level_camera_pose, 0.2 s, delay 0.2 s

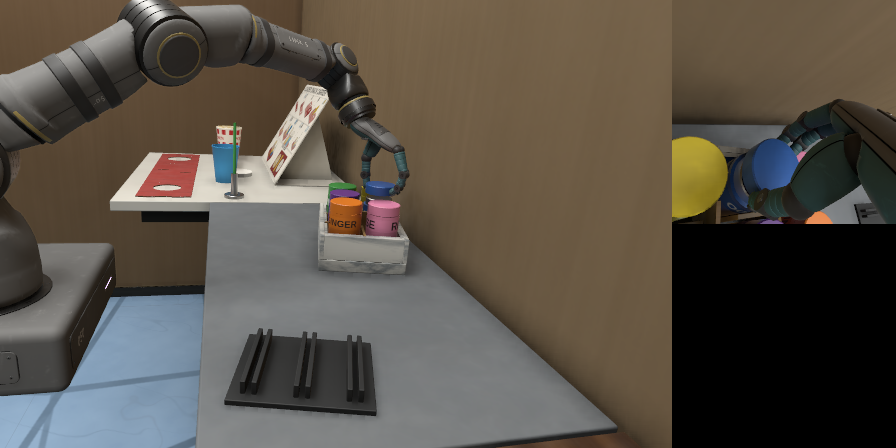R 91 170 814, 0 100 0, 81 0 -59, 44, tips 13 10 105, 18 67 105, 3 67 105. Base. Camera 293, 2 29 96, 100 -7 0
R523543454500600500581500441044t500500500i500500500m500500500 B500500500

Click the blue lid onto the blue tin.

R522547454500600501581500441029t503531492i499480495m501489497
